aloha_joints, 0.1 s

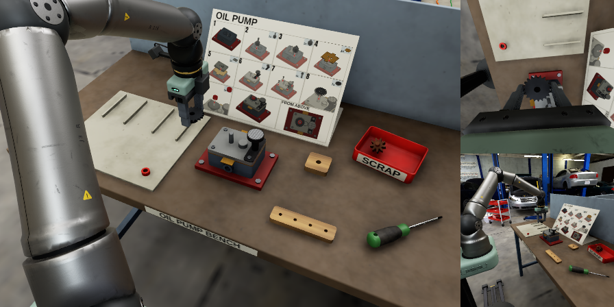R joints -50 43 -46 91 35 60 84, 570 185 159, 0 0 -100, 100 0 0, 55. Torso joints 586. Camera -47 -217 741, 64 31 -70, 43 -90 -1
[-0.871, 0.758, -0.800, 1.597, 0.604, 1.049, 1.472, 0.50, 0.586]

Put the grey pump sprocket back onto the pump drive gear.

[-0.783, 0.760, -0.801, 1.588, 0.602, 1.053, 1.388, 0.41, 0.587]
